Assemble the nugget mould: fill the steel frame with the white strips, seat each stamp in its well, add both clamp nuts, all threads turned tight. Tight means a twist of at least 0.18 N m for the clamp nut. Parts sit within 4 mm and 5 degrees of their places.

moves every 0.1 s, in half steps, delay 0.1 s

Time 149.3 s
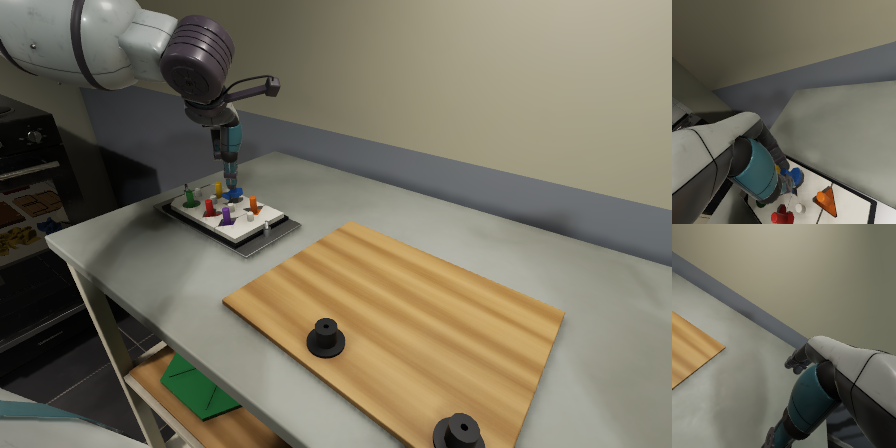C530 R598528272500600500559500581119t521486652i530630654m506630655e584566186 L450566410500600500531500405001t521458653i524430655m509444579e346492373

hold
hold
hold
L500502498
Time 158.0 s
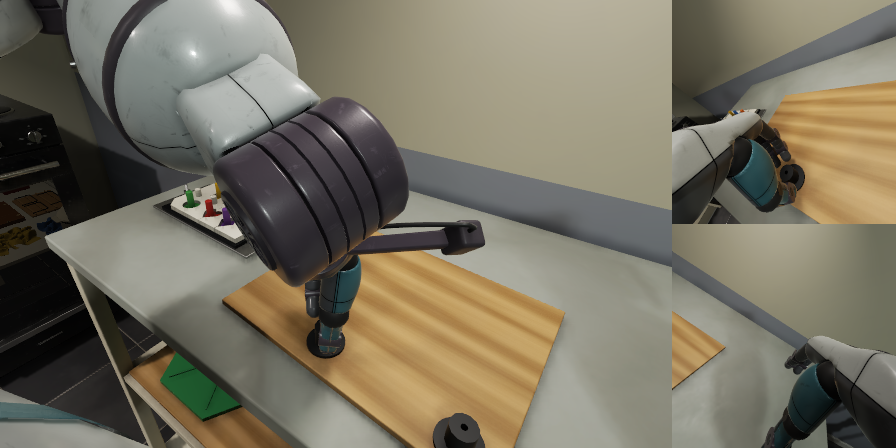C530 R598528272500600500559500581119t521486652i530630654m506630655e584566186 L501574323500600500513500401034t521470653i533415654m509414655e423487367

L500506498500500500500
L500502500
hold
hold
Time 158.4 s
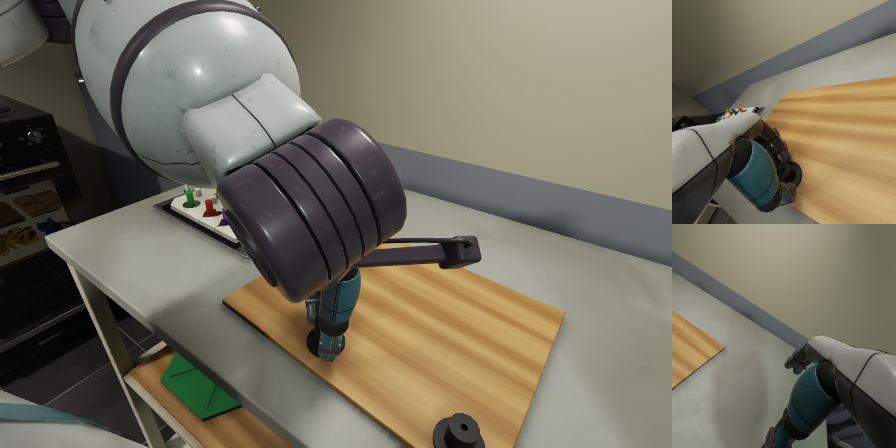C530 R598528272500600500559500580119t521486652i530630654m506630655e584566186 L501575323500600500513500401034t521470653i533415654m509414655e423488367

Lt500499500i500501500m500503499
Lt500495500i500504500m500506499
Lm500505500
Lt500496500i500504500m500504500
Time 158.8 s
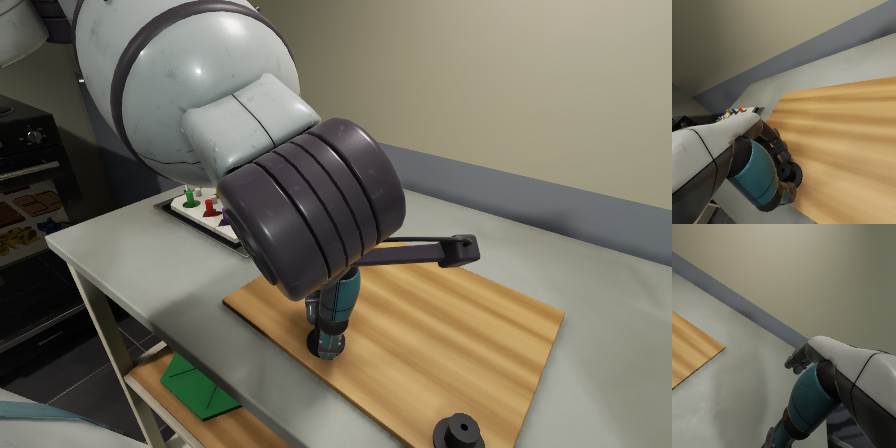C530 R598528272500600500559500580119t521486652i530630654m506630655e584566186 L501575323500600500513500401028t521467653i533417654m509418654e423488367

Lt500496500i500504500m500504500
Li500504500m500505500
Lt500496500i500504500m500505500
Lt499500500i500499500m501500500
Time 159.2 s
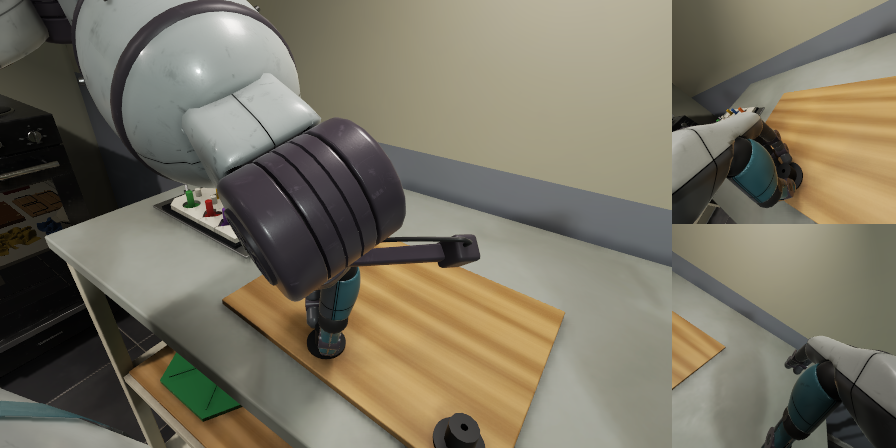C530 R598528272500600500559500580119t521486652i530630654m506630655e584566186 L501575323500600500513500401020t522463653i533421654m509423655e423488367

Lt500495499i500501500m500501499
Lt501489497i499504499m500503498
Lt501488497m499505498
Lt501490497i499505498
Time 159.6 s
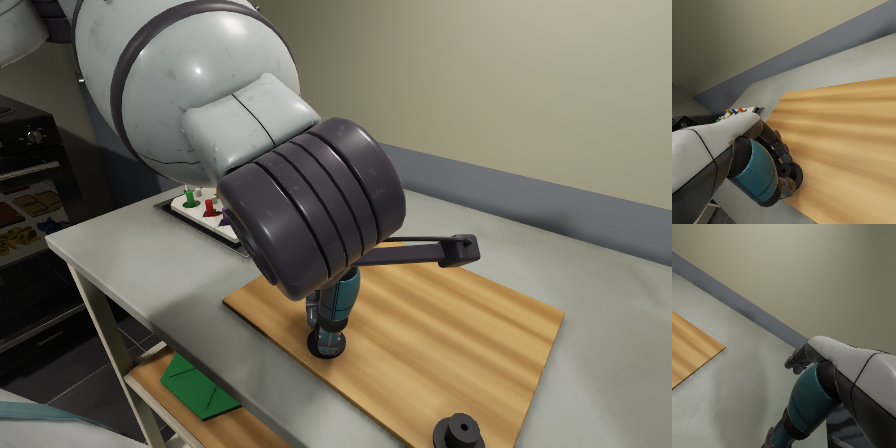C530 R598528272500600500559500580119t521486652i530630654m506630655e584566186 L501575323500600500513500401018t522461653i533421655m509423654e423488367

Lt501489497i499507498m500506498
Lm500506498
hold
Lt501488497m500506498
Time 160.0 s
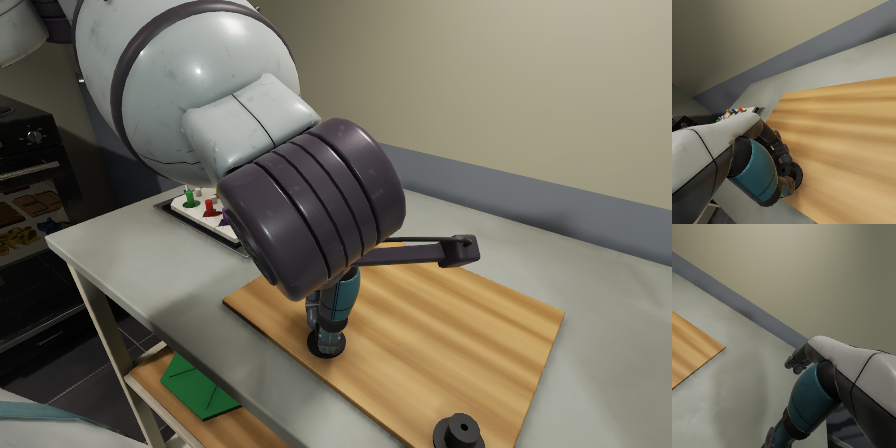C530 R598528272500600500559500580119t521486652i530630654m506630655e584566186 L501575323500600500513500401017t522461653i533422654m509424654e423488367

L500492500
L498480504500502500500i499507498
L492464517500506500500
L482456534500510500500
L470458559500518500500
